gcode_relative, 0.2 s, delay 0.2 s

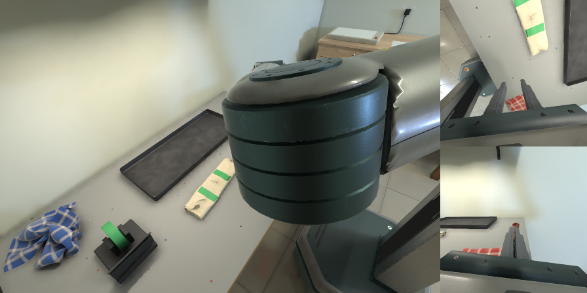R 441 -101 879, 99 8 -7, 7 -98 -18, 3. L 449 268 922, 0 -26 -97, 98 -17 5, 40. Base. Camera 252 743 1378, 48 -56 -67, -79 -62 -5

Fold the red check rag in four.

T1 G91 G1 X-3.3 Y22.1 Z1.2 A-6.2 B-0.4 C0.6 S0.0
T2 G91 G1 X0.0 Y0.3 Z-0.1
